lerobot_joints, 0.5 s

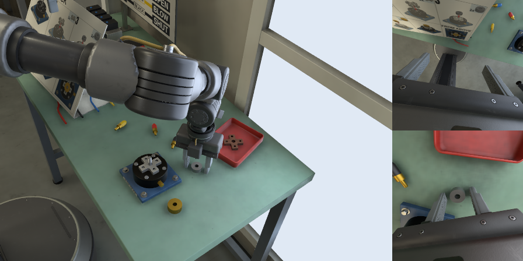R joints 88 56 -120 90 -59 -1 -87, 483 -469 14, 0 0 -100, 53 -85 0, 48. L joints 134 -3 -94 119 -60 34 -140, 315 -33 351, 0 0 -100, 0 -100 0, 110. Torso joints 807. Camera 53 -922 749, 49 53 -70, 78 -62 7
{"right_j1.pos": 88.5, "right_j2.pos": 55.9, "right_j3.pos": -119.8, "right_j4.pos": 90.5, "right_j5.pos": -59.1, "right_j6.pos": -1.1, "right_j7.pos": -87.4, "right_grip.pos": 43, "left_j1.pos": 133.9, "left_j2.pos": -3.3, "left_j3.pos": -93.8, "left_j4.pos": 119.1, "left_j5.pos": -60.1, "left_j6.pos": 34.3, "left_j7.pos": -139.7, "left_grip.pos": 100, "t1.pos": 806.9}

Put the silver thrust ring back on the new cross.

{"right_j1.pos": 88.4, "right_j2.pos": 55.9, "right_j3.pos": -119.8, "right_j4.pos": 90.3, "right_j5.pos": -59.1, "right_j6.pos": -1.1, "right_j7.pos": -87.5, "right_grip.pos": 17, "left_j1.pos": 133.9, "left_j2.pos": -3.3, "left_j3.pos": -93.8, "left_j4.pos": 119.1, "left_j5.pos": -60.1, "left_j6.pos": 34.3, "left_j7.pos": -139.7, "left_grip.pos": 100, "t1.pos": 806.9}
